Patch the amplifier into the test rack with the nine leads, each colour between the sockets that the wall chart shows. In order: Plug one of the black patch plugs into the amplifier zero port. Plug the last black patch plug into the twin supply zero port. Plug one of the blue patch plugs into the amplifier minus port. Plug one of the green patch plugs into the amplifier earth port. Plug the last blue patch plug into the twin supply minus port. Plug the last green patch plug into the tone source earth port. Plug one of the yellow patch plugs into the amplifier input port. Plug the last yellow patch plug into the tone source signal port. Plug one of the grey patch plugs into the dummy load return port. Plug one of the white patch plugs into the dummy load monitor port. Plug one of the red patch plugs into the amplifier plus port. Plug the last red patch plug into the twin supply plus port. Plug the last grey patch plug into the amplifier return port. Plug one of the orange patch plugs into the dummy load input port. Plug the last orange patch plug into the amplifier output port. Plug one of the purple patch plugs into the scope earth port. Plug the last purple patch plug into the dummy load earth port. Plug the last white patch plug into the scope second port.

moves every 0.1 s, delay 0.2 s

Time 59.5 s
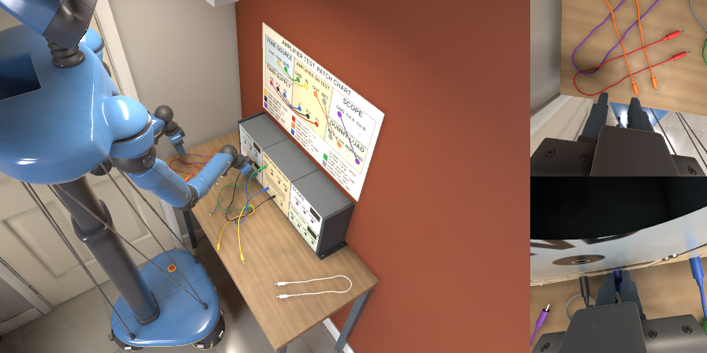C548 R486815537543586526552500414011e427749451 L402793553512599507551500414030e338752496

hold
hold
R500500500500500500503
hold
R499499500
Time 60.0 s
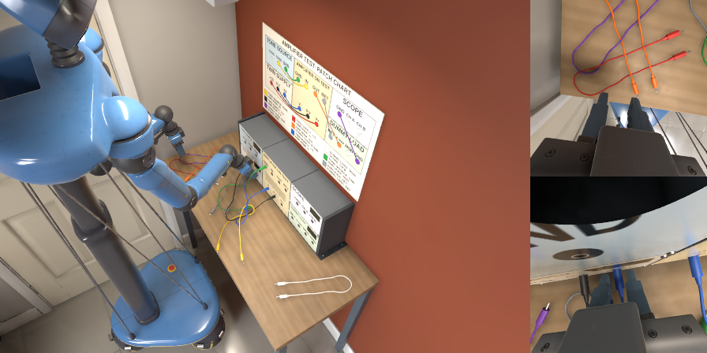C548 R486815537543586527552500414026e427750451 L401793553512599507551500414030e338752496

R491494495
R481489488
R470485481
R461483476
R455482471
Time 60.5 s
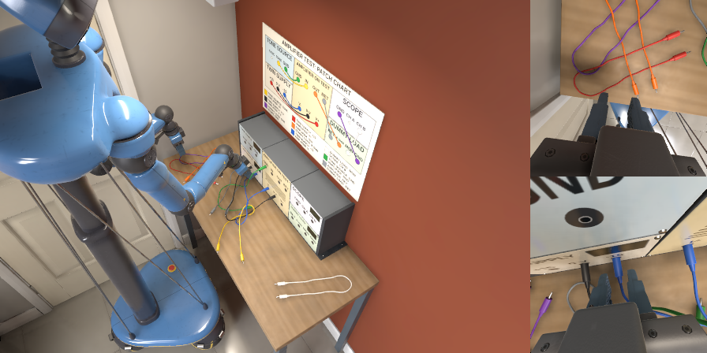C548 R480812534543586527552500415026e424751447 L402793553512599507551500414030e338752496

R454483468500501500504
R462486461500504500500
R475489454500508500500
R497493452500513501500
R518497456499515501500
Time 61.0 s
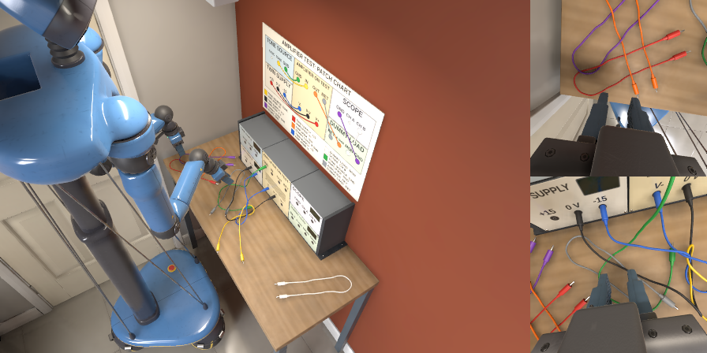C548 R458803516545586525548501412026e414756426 L401793553512599507551500414030e338752496

R533506468499514500500
R537515481499512500500
R526521492500507500500
R511521498
R502514499
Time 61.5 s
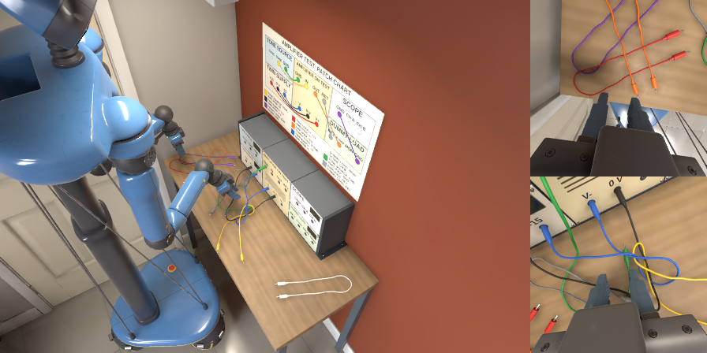C548 R470805498548587514526501404030e411756416 L402793553512599507551500414030e338752496

hold
hold
hold
R501509501499500500489
R503518501
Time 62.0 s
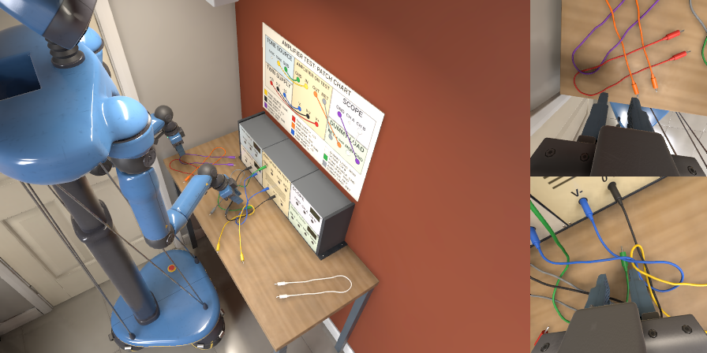C548 R471810498549586514526501403030e411756417 L401793553512599507551500414030e338752496

R506519501
R510516499
R512512498
R512510498
R512508499
